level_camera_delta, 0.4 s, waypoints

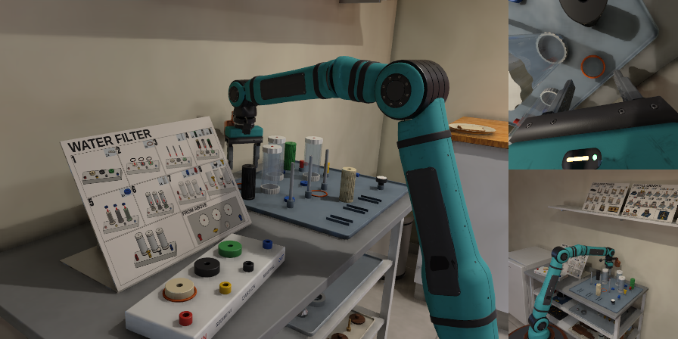R -22 380 1340, 0 100 0, -94 0 -34, 72. Camera 461, 1 28 96, 100 -4 0

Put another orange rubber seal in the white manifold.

R501563501
